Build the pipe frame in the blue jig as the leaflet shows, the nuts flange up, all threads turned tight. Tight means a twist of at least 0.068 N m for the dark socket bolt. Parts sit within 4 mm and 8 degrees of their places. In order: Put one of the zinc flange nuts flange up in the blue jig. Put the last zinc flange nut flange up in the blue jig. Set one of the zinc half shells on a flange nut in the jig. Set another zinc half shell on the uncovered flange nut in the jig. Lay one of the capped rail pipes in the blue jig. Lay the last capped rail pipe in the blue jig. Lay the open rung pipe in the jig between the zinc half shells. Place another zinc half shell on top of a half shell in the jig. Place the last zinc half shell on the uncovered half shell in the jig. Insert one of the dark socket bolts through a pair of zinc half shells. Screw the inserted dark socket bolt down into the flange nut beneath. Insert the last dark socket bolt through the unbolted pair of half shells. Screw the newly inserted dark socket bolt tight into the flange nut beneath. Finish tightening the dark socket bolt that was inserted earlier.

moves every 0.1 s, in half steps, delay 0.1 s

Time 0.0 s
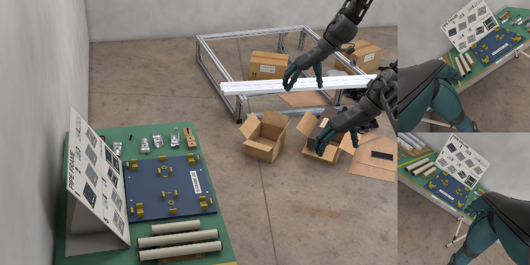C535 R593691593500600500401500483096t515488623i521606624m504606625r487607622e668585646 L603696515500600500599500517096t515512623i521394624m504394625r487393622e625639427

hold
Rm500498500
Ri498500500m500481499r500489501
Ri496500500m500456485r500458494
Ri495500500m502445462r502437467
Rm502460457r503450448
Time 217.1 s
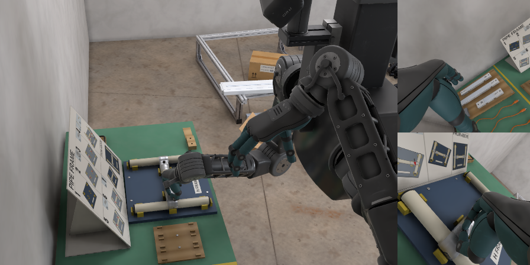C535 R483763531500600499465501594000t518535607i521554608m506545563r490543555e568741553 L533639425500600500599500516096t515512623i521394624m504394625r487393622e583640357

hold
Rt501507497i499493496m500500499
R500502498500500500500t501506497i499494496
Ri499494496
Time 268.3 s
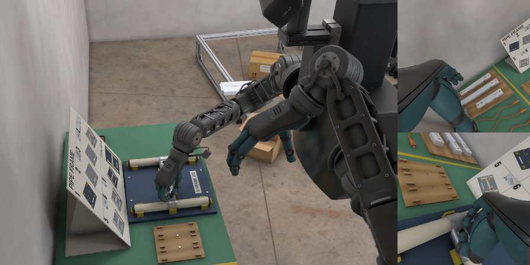C535 R482763530501600500435501424004t517533606i519561607m507543570r490540562e557715615 L533639425500600500599500516096t515512623i521394624m504394625r487393622e583640357

Rr500500502
hold
R500502498t500504501i500495501m499500503r500500503
R500504498i500495500
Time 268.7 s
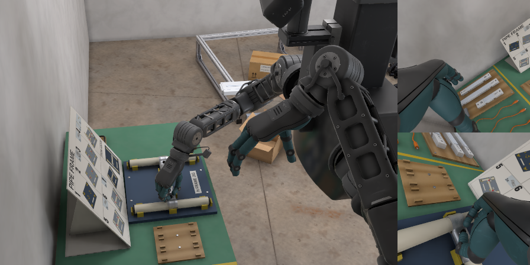C535 R482763530500600500436500423003t517534606i519560608m506543572r490540565e557715615 L533639425500600500599500516096t515512623i521394624m504394625r487393622e583640357

R500506500i500495500
Rt500498500i500495500
Ri500499500
Rt501502498i501497497m500500499r500500499
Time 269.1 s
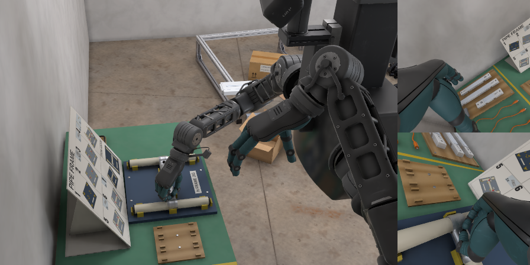C535 R481763530500600500436500423000t517534606i519555608m506543574r490540566e557715615 L533639425500600500599500516096t515512623i521394624m504394625r487393622e583640357

Ri501498498m500500498r500500498
Rt500505498i500497498r500500497
R502502500i500496499m500500498
Ri501495498m500500498r500500498
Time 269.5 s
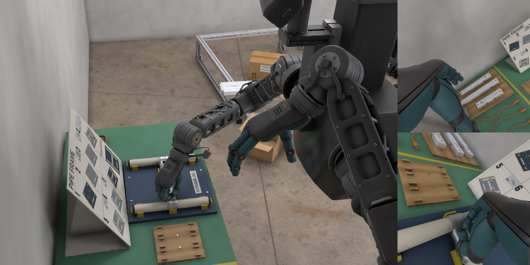C535 R482763530500600500436500423000t518535606i519555607m506543572r490541564e557715615 L533639425500600500599500516096t515512623i521394624m504394625r487393622e583640357

Rt500505498m500500498r500500498
Rt500506497i501494497m500500498
hold
Rt501508497i501493496m500501498r500501499
hold
Rt501509496i502491495r500501498
hold
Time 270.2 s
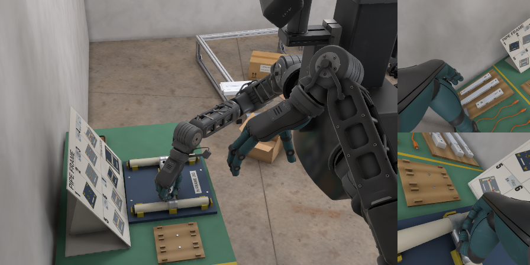C535 R482763530500600500436500423000t517535606i519555608m506544568r490541561e557715615 L533639425500600500599500516096t515512623i521394624m504394625r487393622e583640357

hold
R502504500500512498500t501510495i501490494m500500498r500500499
R502504500500532498500t501511494i501489493
R502502502502548500500
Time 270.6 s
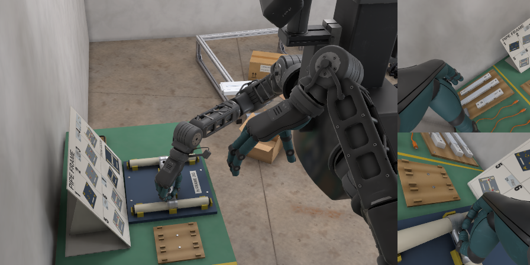C535 R481763530501600500432500427000t517535606i519555608m506544567r490542559e559716614 L533639425500600500599500516096t515512623i521394624m504394625r487393622e583640357

R502502502502554500500t502512494i502488493m500500499r500500499
R506504499500556500500t502513493i498489493
R504504499500556500500
R502504502500556500500t505515492i502487492m500500499r500501499
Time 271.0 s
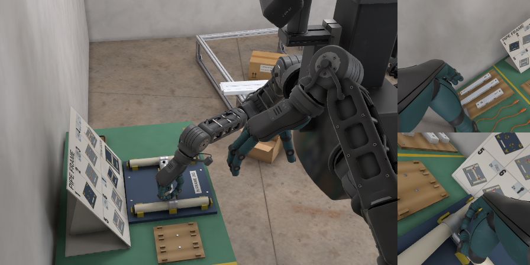C535 R481763530501600500408501461000t515536606i520554608m506544566r490542558e566724606 L533639425500600500599500516096t515512623i521394624m504394625r487393622e583640357

R504504501500556500500
R504504501500546500500t505516491i502486491m500500498
R502504502502526500500
Rt505517490i504485490r500500499
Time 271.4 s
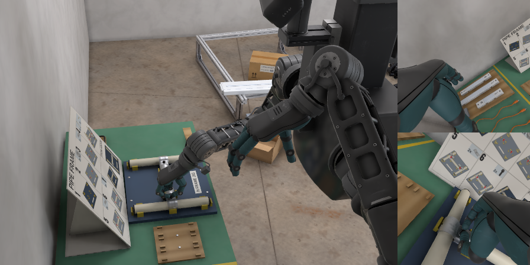C535 R482763530501600500401501490000t516536606i519555608m506544564r490543557e570730597 L533639425500600500599500516096t515512623i521394624m504394625r487393622e583640357

hold
hold
R504504501500520500500
R504504501500540500500
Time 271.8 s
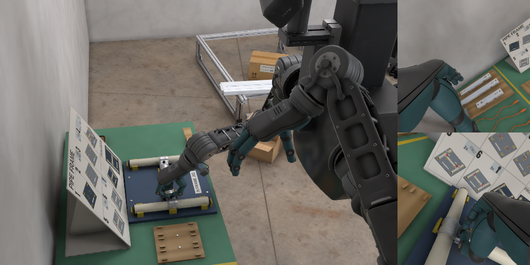C535 R482763530501600500400501491000t516536606i519555608m506544564r490543557e570731596 L533639425500600500599500516096t515512623i521394624m504394625r487393622e583640357

R504504499500550500500
R504504499500550500500i504484489m500501499r500501499
R504504499500550500500
R504504499500548500500
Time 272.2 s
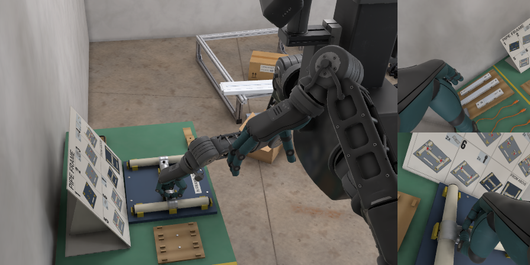C535 R482763531501600500403501524000t516536606i519555608m506545563r490543556e572737584 L533639425500600500599500516096t515512623i521394624m504394625r487393622e583640357

R504504499500532500500
R504504499500514500500
hold
hold
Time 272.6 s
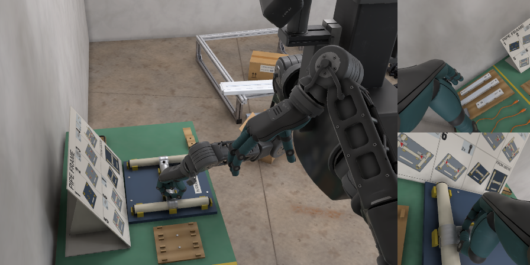C535 R482763531501600499409501541000t516536607i519555608m506545563r490544556e572738579 L533639425500600500599500516096t515512623i521394624m504394625r487393622e583640357

R502500500500500500500
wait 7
Rt505517490i503485490
Rt503508496i502492496
Rt500499500i499500500
Rt499497500i499502500
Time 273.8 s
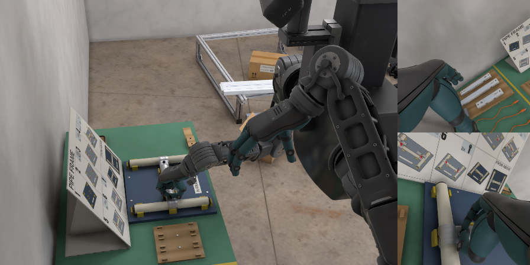C535 R482763531500600499409501541000t516536606i519555608m506545563r490544556e572738579 L533639425500600500599500516096t515512623i521394624m504394625r487393622e583640357

Rt499495500i499505500
R500500500t500497500
Ri499505500m500499503r500499502
Rt501501500m500499506r500499505
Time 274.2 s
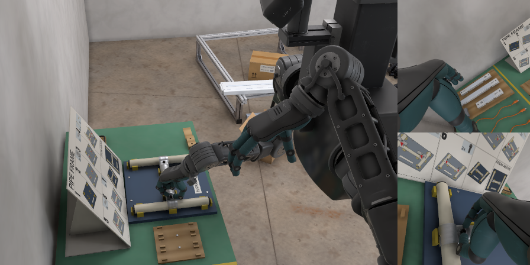C535 R482763531501600499409501541005t516532606i518560608m506545563r490543556e572738579 L533639425500600500599500516096t515512623i521394624m504394625r487393622e583640357

Rr500499505
Ri500500499m500500506r500499505
R502500500t501500500m500500505r500499505
R502500500500502500500m500499504r500498504
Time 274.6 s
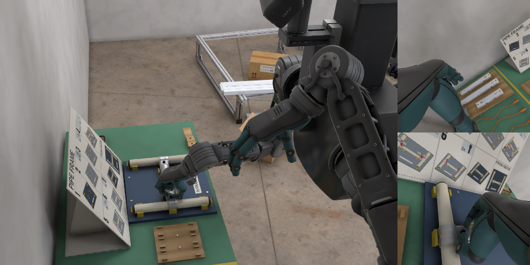C535 R482763531500600499409501541005t517533606i518561608m506544571r490542563e572738579 L533639425500600500599500516096t515512623i521394624m504394625r487393622e583640357

Rm500500502r500499503
Rm500500502
hold
hold
R498500500500452498500
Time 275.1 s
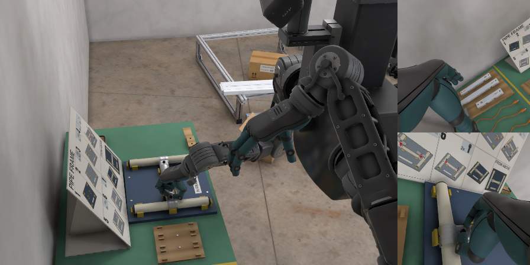C535 R482763531500600499409501542005t517533606i518561608m506543574r490541566e572738578 L533639425500600500599500516096t515512623i521394624m504394625r487393622e583640357

R498502498502402498500
R499500504502376500500
R500500502500374500500
R499498496498376498500
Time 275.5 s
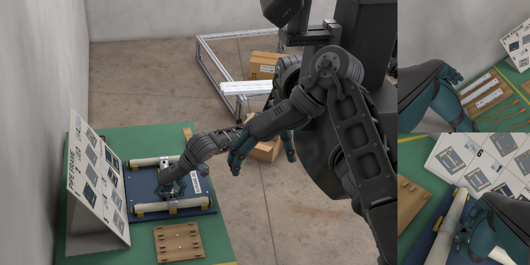C535 R482764530501600502409502459005t517533606i518561608m506543574r490541566e568728602 L533639425500600500599500516096t515512623i521394624m504394625r487393622e583640357

R497498496498384498500
R496496501498422500500
R500498500496466501500
hold
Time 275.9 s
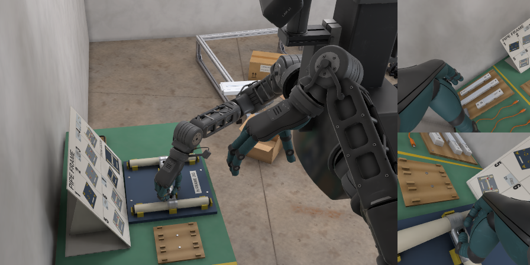C535 R481763530500600501436501423005t517533606i518561607m506543574r490541566e558715614 L533639425500600500599500516096t515512623i521394624m504394625r487393622e583640357

hold
Ri500500501
Rt500505500i500496501
R500504498500498500500
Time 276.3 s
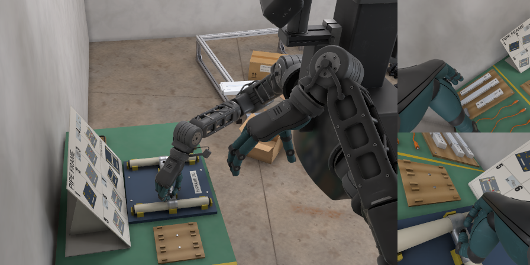C535 R482763530500600500436500423003t518534607i518560608m506543574r490541566e558715614 L533639425500600500599500516096t515512623i521394624m504394625r487393622e583640357

Ri501495500
Rt500497500i501495500
Ri501495500
Rt500502498i500497498m500500499
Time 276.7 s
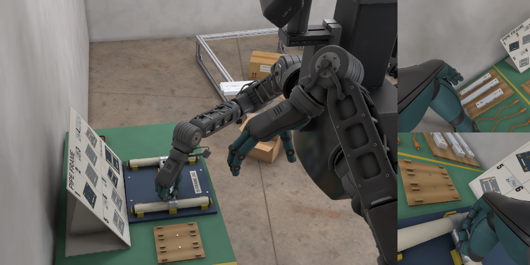C535 R481763530500600500437500423000t518534607i519555609m506543574r490541566e558715614 L533639425500600500599500516096t515512623i521394624m504394625r487393622e583640357

Ri500498497m500500498r500500498
Rt500505498i500497498
Ri501496498m500500498r500500498
Ri501495498m500500498r500500498
Rt501505498i501494497m500500498
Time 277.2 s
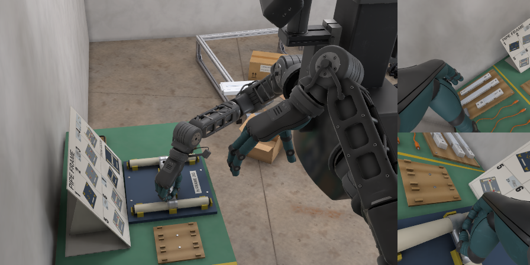C535 R481763530500600500437500423000t517535606i519555608m506544571r490541563e558715614 L533639425500600500599500516096t515512623i521394624m504394625r487393622e583640357

hold
Rt501506497i501493497m500500498r500500498
hold
Rt501508496i502492496m500500498
hold
Rt501509495i501491495r500501499
Rt501511495m500500499
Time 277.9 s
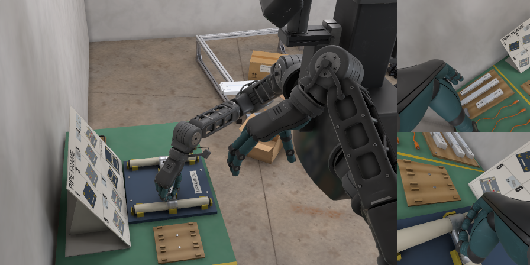C535 R481763530500600500437500423000t517535606i519554608m506544568r490541560e558715614 L533639425500600500599500516096t515512623i521394624m504394625r487393622e583640357

R502504500502510500500t501511494i502490494r500501499
R502504500500530500500
R502504502500548500500t502512493i502489493m500501499r500500499
R502504502500556500500
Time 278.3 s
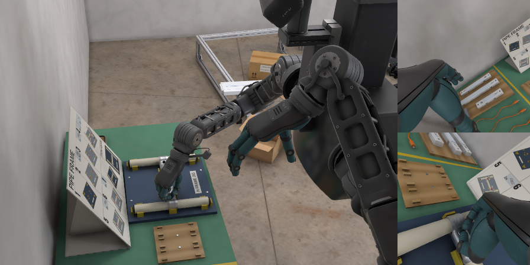C535 R481763530500600500427500431000t517535606i519554608m506544567r490542560e561719612 L533639425500600500599500516096t515512623i521394624m504394625r487393622e583640357

R502504502500556500500t503513493i502488493m500500498r500500499
R504502499500556500500
R504502499500558500500t503514493i501487492r500501499
R502504502500558500500t504515492i503486491r500501499
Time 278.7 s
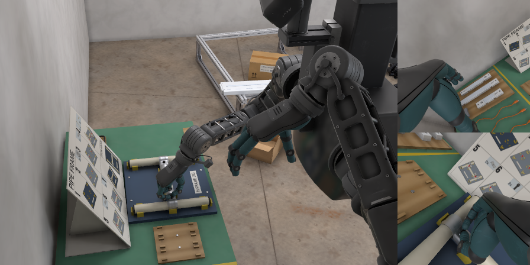C535 R482763530501600500405501469000t515536606i519555608m507544565r490542558e568727603 L533639425500600500599500516096t515512623i521394624m504394625r487393622e583640357

R502504502500548500500
R502504502500528500500t505516491i503485490m500501499r500500499
Ri503484489m500501498r500500499
Rt505517490r500500499
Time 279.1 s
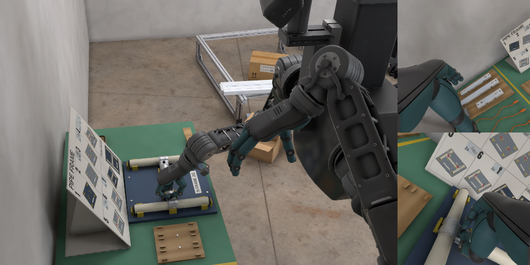C535 R482763530501600499400501490000t516536606i519555608m507545564r490543557e571731596 L533639425500600500599500516096t515512623i521394624m504394625r487393622e583640357

hold
R502504500502502500500
R502504502502518500500
R504504501500536500500e507518462
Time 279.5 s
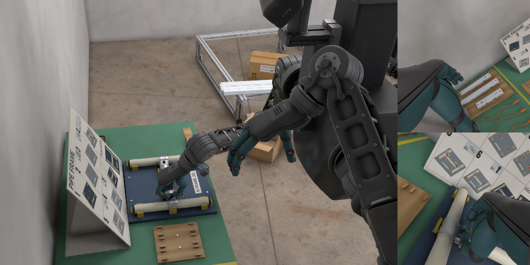C535 R482763530501600500400501494000t516536606i519555608m507545563r490543557e571732594 L533639425500600500599500516096t515512623i521394624m504394625r487393622e583640357

R504504501500548500500
R504504501500552500500
R504504501500552500500
R504504501500550500500
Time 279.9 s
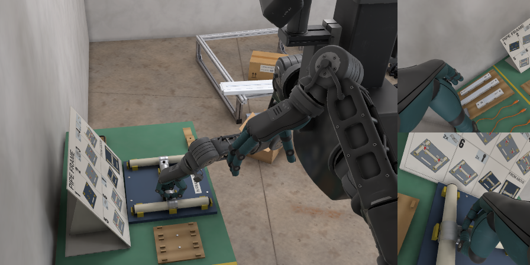C535 R482763531500600500405501531000t516536606i519555608m507545563r490543557e572737583 L533639425500600500599500516096t515512623i521394624m504394625r487393622e583640357

R504504501500534500500
hold
hold
R502500502500500500500
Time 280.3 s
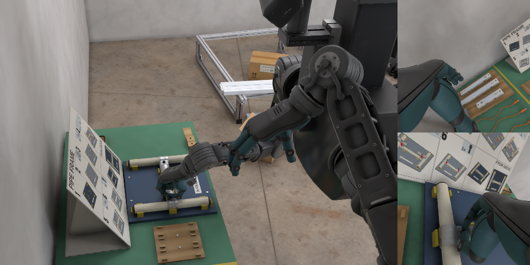C535 R482763531500600499409500541000t515536606i519555609m507545563r490543557e573738578 L533639425500600500599500516096t515512623i521394624m504394625r487393622e583640357

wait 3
R502500500500500500500
hold
Rt506517489m500500499r500501499
hold
hold
Rt503509496i501491495
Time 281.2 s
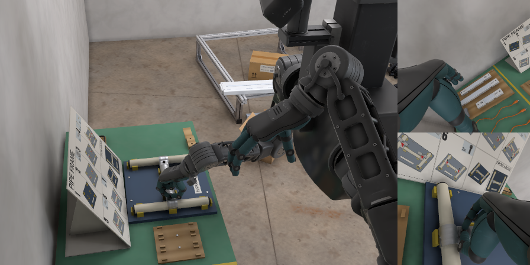C535 R482763531500600499408500540000t516536606i519555609m507545562r490544556e573738578 L533639425500600500599500516096t515512623i521394624m504394625r487393622e583640357

Rt499500500i500499500m500500501r500499501
Rt500498500i500502500
Rt500495501i500504499
Rt500496500i500505500
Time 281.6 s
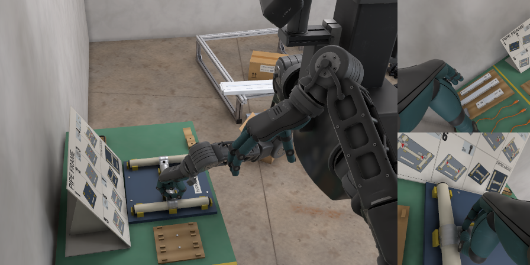C535 R482763530500600499409501540000t515535606i519556609m507545563r490543557e573738578 L533639425500600500599500516096t515512623i521394624m504394625r487393622e583640357

Rt500498500
Rt501500500i499503500m500499505r500499504
Rt502501500m500498507r500499505
Rm500499507r500499505
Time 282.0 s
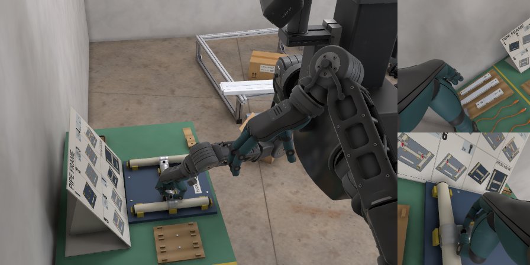C535 R482763531500600499409501541005t516532607i518561609m507544566r490542559e573738578 L533639425500600500599500516096t515512623i521394624m504394625r487393622e583640357

R500498500500502500500m500500506r500499505
R500498500502478498500m500500502r500499504
R498500500502430498500m500500502r500499503
R498502502502392498500i500499499m500500502
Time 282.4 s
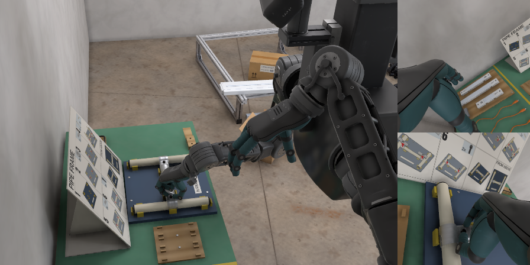C535 R482763530501600500405501531004t517533607i518562608m507543572r490541565e572736584 L533639425500600500599500516096t515512623i521394624m504394625r487393622e583640357

R498500502500378500500e466428642
R500498498498376500500
R499498496498378498500
R498498498498402498500
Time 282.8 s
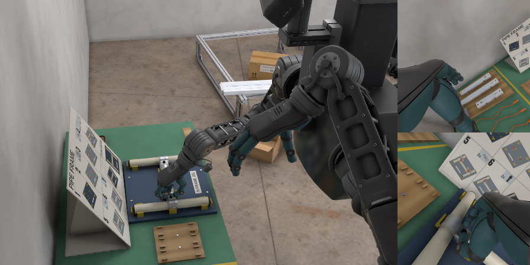C535 R482763530500600502413501450004t517533607i518561608m507543574r490540566e562721610 L533639425500600500599500516096t515512623i521394624m504394625r487393622e583640357

R498498500498446498500
R502500498
hold
hold
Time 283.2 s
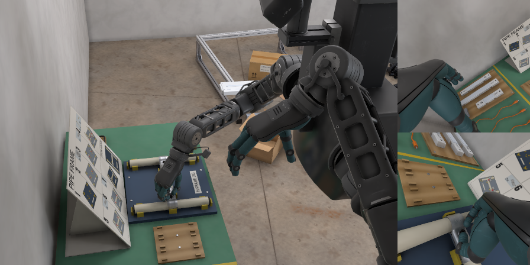C535 R482763530501600501435501424004t517533607i518561607m507543574r490540566e557715614 L533639425500600500599500516096t515512623i521394624m504394625r487393622e583640357

R498504500t500504500i500496501
R500506500
Ri501495500
Rt501498500i501495500
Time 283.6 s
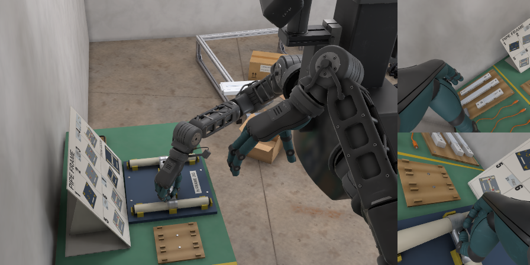C535 R482763530501600501435501424000t517536607i518557608m507543574r490540566e558715614 L533639425500600500599500516096t515512623i521394624m504394625r487393622e583640357

Ri501495500
Rt501501498i501497498
Rt500504498i500497497m500500498r500500498
Rt500506498i500495497m500500497
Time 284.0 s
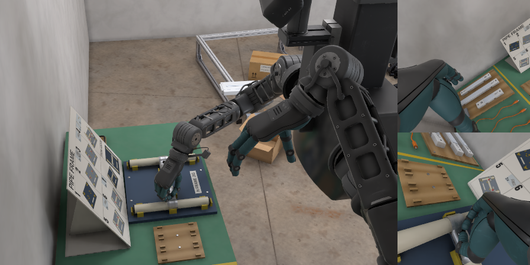C535 R481763530501600501435501424000t518535606i519554608m507543574r490540566e558716614 L533639425500600500599500516096t515512623i521394624m504394625r487393622e583640357

R502502500t500504499i500495498r500500497
Rt501505499i501494498m500500497r500501498
Rt501506498i501494497r500501498
Rt501506497m500500498
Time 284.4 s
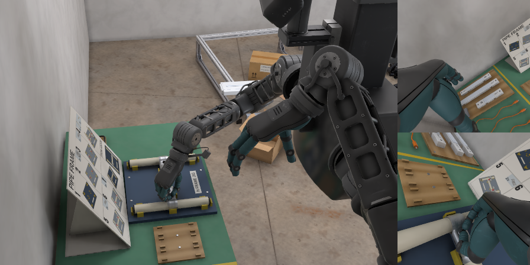C535 R481763530501600501435501424000t517535606i519554608m507543570r490541562e558716614 L533639425500600500599500516096t515512623i521394624m504394625r487393622e583640357

Rt501507497i502493496r500500499
hold
Rt501508496i501492495m500501498r500500499
Rt501509496i501491495r500500499
Rt501510495r500501498
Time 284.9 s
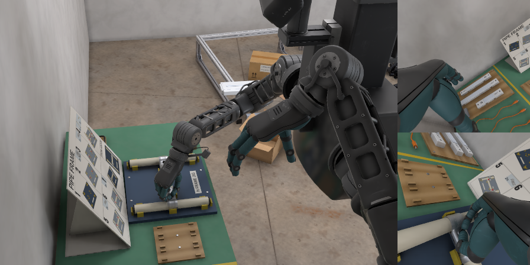C535 R481763530501600501435501424000t517535606i519554608m507544568r490541561e558716614 L533639425500600500599500516096t515512623i521394624m504394625r487393622e583640357

R502504500500502500500t501511495i502490494
R506506499500520500500t500512494i500489494m500500499
R506506499500540500500
R504506499500554500500t502513493i501488492m500500499r500500499
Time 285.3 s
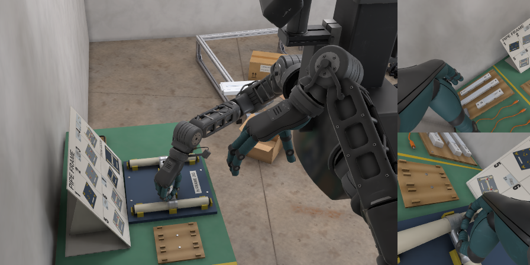C535 R481763530500600500429500430000t516536607i519554608m507544567r490542559e560718612 L533639425500600500599500516096t515512623i521394624m504394625r487393622e583640357

R502506502502556500500
R502506502502556500500t504514492i503486491m500500499
R502506500500556500500
R504504501500558500500t505516491i503485490m500500498r500500499
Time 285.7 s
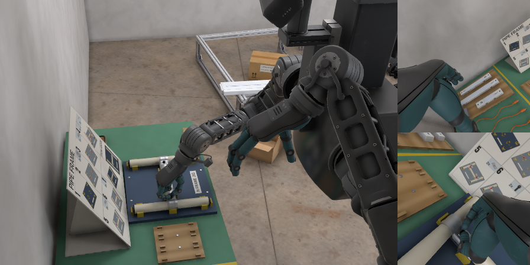C535 R481763530501600500408501461000t515535607i519554609m507544566r490542558e567726604 L533639425500600500599500516096t515512623i521394624m504394625r487393622e583640357

R504504499500554500500
R504504499500536500500t506517490i503484489r500501499
hold
Rt507518489m500501499r500501499
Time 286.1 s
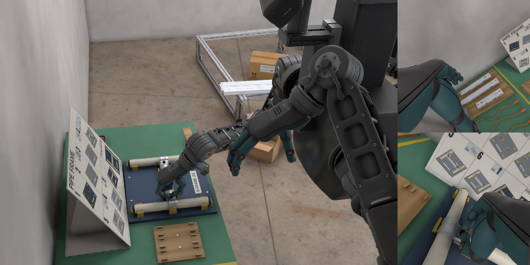C535 R481763531500600500400500490000t514535607i519554608m507544564r490543557e570731596 L533639425500600500599500516096t515512623i521394624m504394625r487393622e583640357

hold
hold
R504506497500520500500
R504506497500540500500
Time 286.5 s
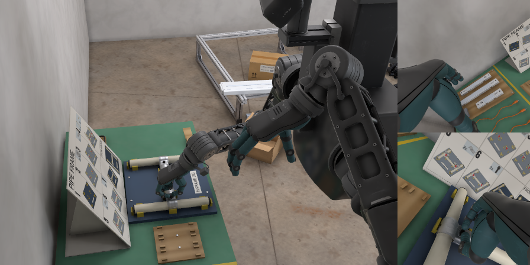C535 R481763531500600500400500494000t514535607i519554608m507545563r490543557e571732595 L533639425500600500599500516096t515512623i521394624m504394625r487393622e583640357

R506506497500550498500
R504504497500550498500
R504504497500552500500t508519489m500500499r500500499
R503504495500548500500
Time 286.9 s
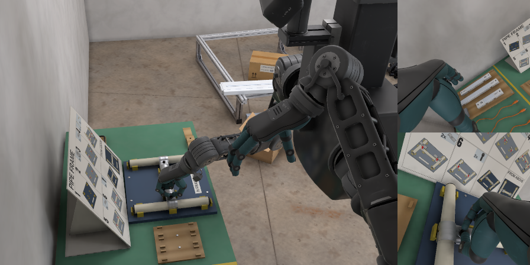C535 R482763531501600499404501529000t514536607i520554608m507545563r490543556e573737583 L533639425500600500599500516096t515512623i521394624m504394625r487393622e583640357

R503504495500532500500
hold
hold
R502500498
